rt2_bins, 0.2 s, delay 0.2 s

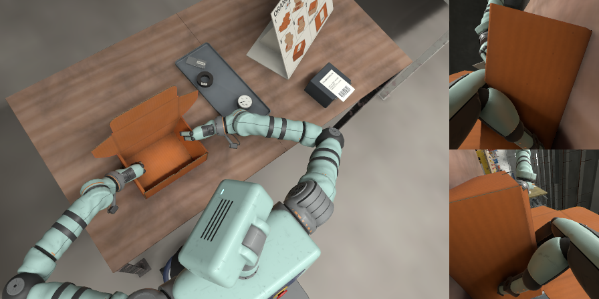R 494 -123 66, 56 45 -70, 0 84 54, 26, tips 12 -2 104, 17 33 96, 4 40 100. L 497 55 28, 48 -30 -82, 19 95 -24, 22, tips 1 7 102, 15 -28 95, 4 -26 99. Base. Camera 119 131 1179, 22 -29 -93, -57 -81 12

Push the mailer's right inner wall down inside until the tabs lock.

0 128 128 128 128 128 128 226 128 128 128 128 128 128 128 128 128 128 128 128 128 128 128 190 128 128 128 128 128 128 128 128 128 128 128 128
